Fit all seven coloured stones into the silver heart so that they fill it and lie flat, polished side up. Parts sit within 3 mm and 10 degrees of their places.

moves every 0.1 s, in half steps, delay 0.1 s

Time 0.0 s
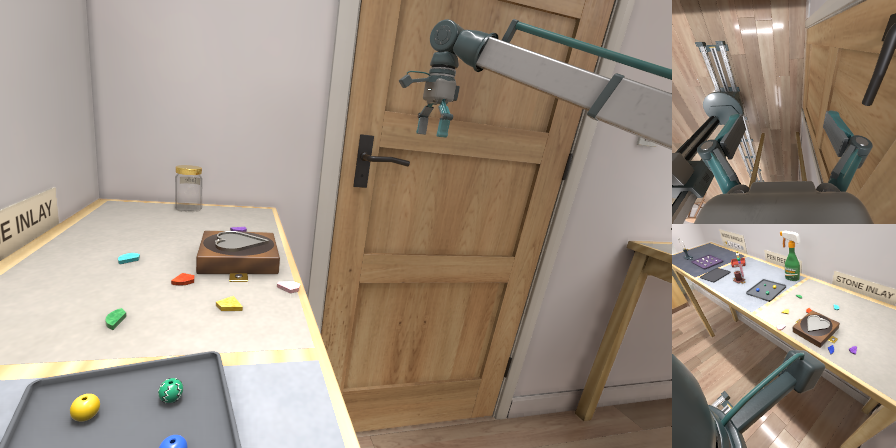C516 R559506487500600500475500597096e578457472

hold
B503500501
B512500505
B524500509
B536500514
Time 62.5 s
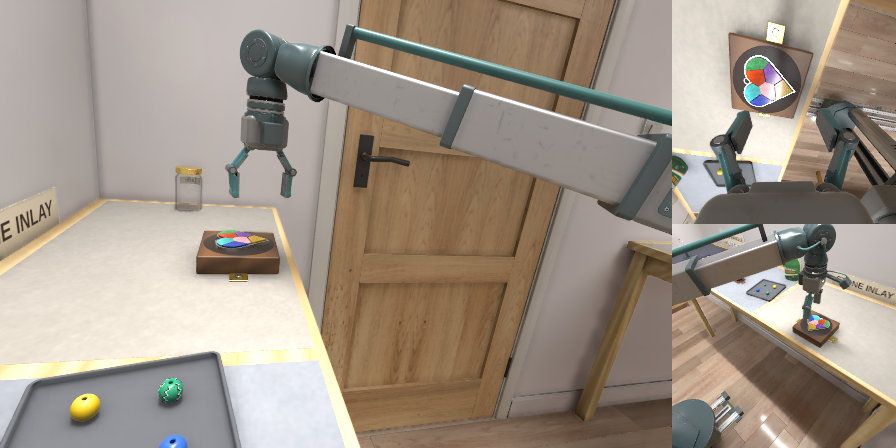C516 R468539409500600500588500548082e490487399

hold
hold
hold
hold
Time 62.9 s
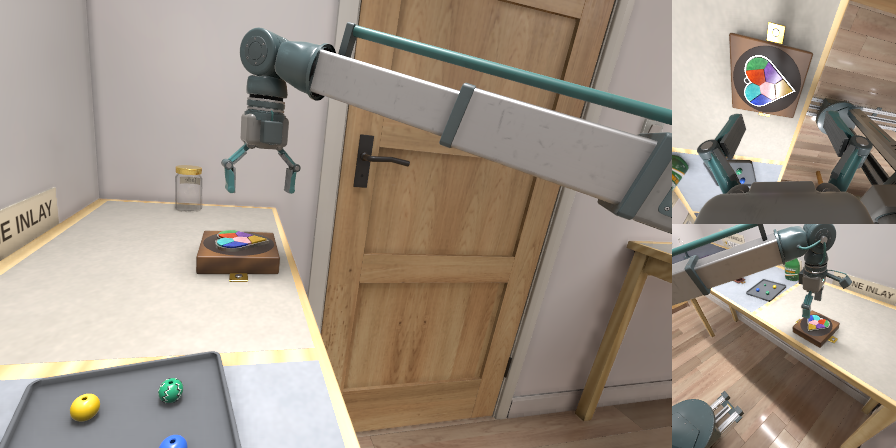C516 R468538409500600500588500548096e490486399

hold
hold
hold
hold
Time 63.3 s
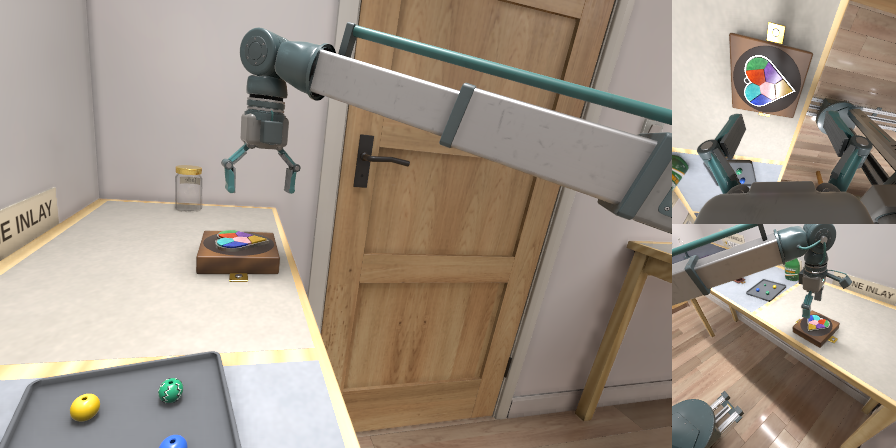C516 R468538409500600500588500548096e490486399

done
